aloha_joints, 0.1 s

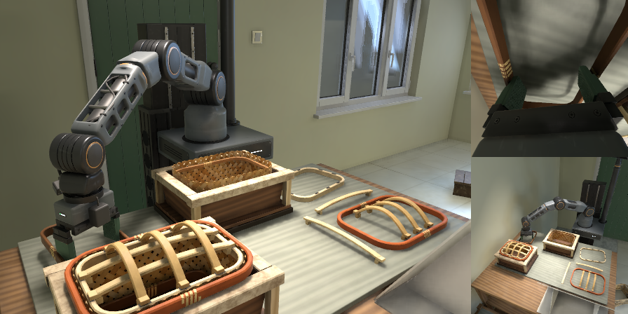R joints 51 64 57 0 60 -77, 436 -474 54, -1 0 -100, -43 90 0, 92. Torso joints 508. Base. Camera 1131 -598 455, -79 53 -32, 56 83 0
[0.898, 1.109, 0.987, -0.005, 1.049, -1.338, 0.98, 0.508, 0.000, 0.000, 0.000]

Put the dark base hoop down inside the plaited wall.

[0.879, 0.970, 1.124, -0.005, 1.051, -1.433, 1.00, 0.508, 0.000, 0.000, 0.000]
